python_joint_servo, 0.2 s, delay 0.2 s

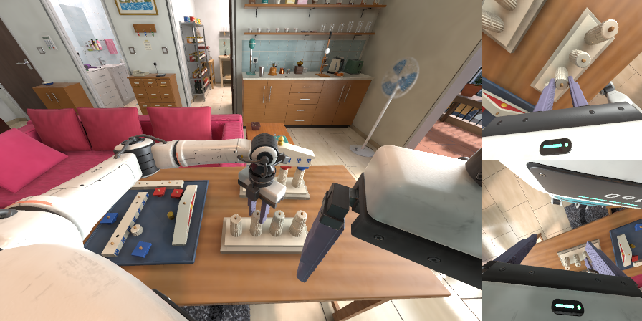R joints 115 23 -71 122 -54 101 -74, 248 -61 374, 0 0 -100, 1 100 0, 128. L joints 72 36 -77 104 -103 96 52, 441 141 129, 0 0 -100, -25 -97 0, 33. Torso joints 392. Base. Camera 146 41 594, 69 38 -61, 48 -88 0
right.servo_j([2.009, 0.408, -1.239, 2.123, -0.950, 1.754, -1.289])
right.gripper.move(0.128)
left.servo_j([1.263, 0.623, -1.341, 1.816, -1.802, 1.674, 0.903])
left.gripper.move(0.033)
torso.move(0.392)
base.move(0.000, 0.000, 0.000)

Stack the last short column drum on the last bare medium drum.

left.servo_j([1.265, 0.624, -1.339, 1.817, -1.800, 1.675, 0.904])
left.gripper.move(0.045)
